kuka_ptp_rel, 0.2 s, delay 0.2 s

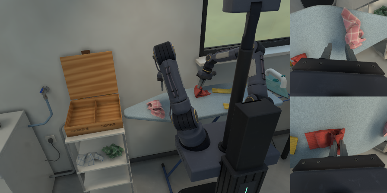R joints 6 48 18 76 -12 62 3, 552 -97 955, -8 38 -92, -17 90 39, 7. L joints -20 21 -12 99 -17 64 -3, 449 190 1043, 0 0 -100, 34 94 0, 40. Torso joints 540. Base. Camera -711 504 1745, 84 -12 -53, -19 -98 -7

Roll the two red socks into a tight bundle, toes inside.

R: PTP_REL {A1 3.47, A2 3.48, A3 1.70, A4 -4.37, A5 1.17, A6 4.52, A7 -7.10}
R: GRIP(7.5)
